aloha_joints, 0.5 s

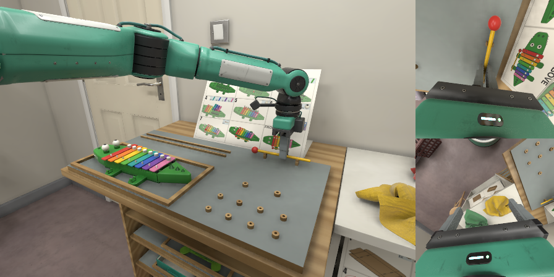R joints 102 37 -86 100 -79 99 -110, 577 -155 281, 0 0 -100, 10 100 0, 110. L joints 88 24 -103 58 96 -76 -39, 759 215 42, 0 0 -100, 96 30 0, 7. Torso joints 638. Base. Camera 197 -109 336, 60 72 -36, 76 -65 -4
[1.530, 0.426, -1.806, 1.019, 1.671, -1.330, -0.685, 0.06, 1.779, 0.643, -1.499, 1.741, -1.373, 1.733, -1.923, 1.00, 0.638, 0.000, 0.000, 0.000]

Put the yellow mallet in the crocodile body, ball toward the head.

[1.639, 0.615, -1.816, 1.332, 1.671, -1.377, -0.568, 0.00, 1.785, 0.642, -1.497, 1.738, -1.368, 1.738, -1.924, 1.00, 0.634, 0.000, 0.000, 0.000]
